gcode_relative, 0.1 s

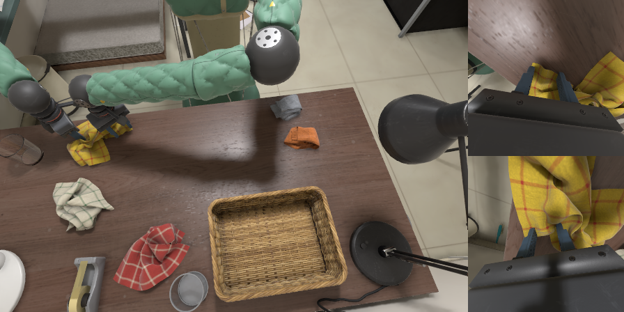R 551 -504 15, 0 1 -100, 80 60 1, 39. L 545 -352 14, 0 0 -100, 61 -79 0, 45. Base. Camera 997 16 740, -40 2 -92, 9 100 -1

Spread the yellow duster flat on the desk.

T1 G91 G1 X-0.6 Y-0.1 Z0.0 A0.0 B0.0 C0.0 S30.1
T2 G91 G1 X0.0 Y0.0 Z0.0 A0.0 B0.0 C0.0 S35.1
